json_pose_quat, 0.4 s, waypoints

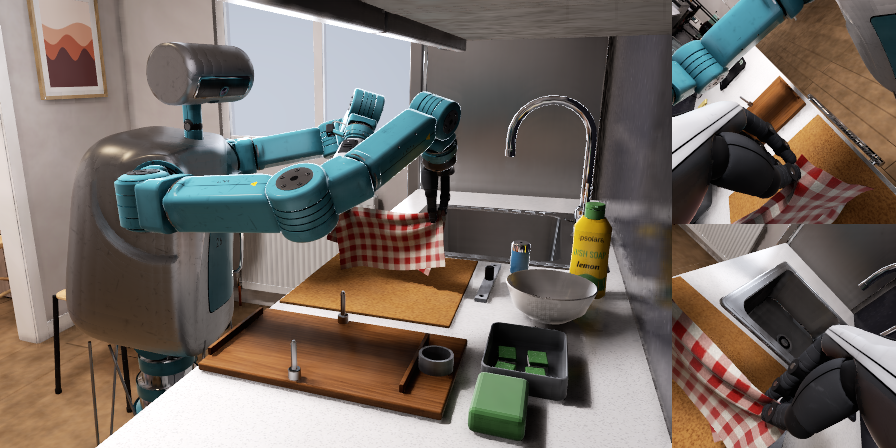R 598 -90 1063, 0 1 -100, 32 95 1, 0, tips 15 31 124, 21 45 124, 4 44 124. L 415 -30 1064, 0 -1 -100, 32 95 -1, 0, tips 18 -48 122, 21 -64 124, 4 -47 126. Base. Camera 479 -1145 1322, -7 96 -26, 100 7 -1
{"right": {"position": [0.598, -0.090, 1.063], "rotation": [0.001, 0.162, 0.987, 0.003], "gripper": 0.000, "thumb": [0.015, 0.031, 0.124], "index": [0.021, 0.045, 0.124], "middle": [0.004, 0.044, 0.124]}, "left": {"position": [0.415, -0.030, 1.064], "rotation": [0.002, 0.161, 0.987, -0.004], "gripper": 0.000, "thumb": [0.018, -0.048, 0.122], "index": [0.021, -0.064, 0.124], "middle": [0.004, -0.047, 0.126]}, "base": [0.000, 0.000, 0.000]}

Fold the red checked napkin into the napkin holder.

{"right": {"position": [0.600, -0.089, 1.094], "rotation": [0.001, 0.157, 0.988, 0.003], "thumb": [0.016, 0.040, 0.122], "index": [0.021, 0.041, 0.122], "middle": [0.004, 0.043, 0.123]}, "left": {"position": [0.413, -0.029, 1.095], "rotation": [0.000, 0.155, 0.988, -0.003], "thumb": [0.016, -0.052, 0.121], "index": [0.021, -0.065, 0.124], "middle": [0.004, -0.044, 0.124]}, "base": [0.000, 0.001, 0.000]}
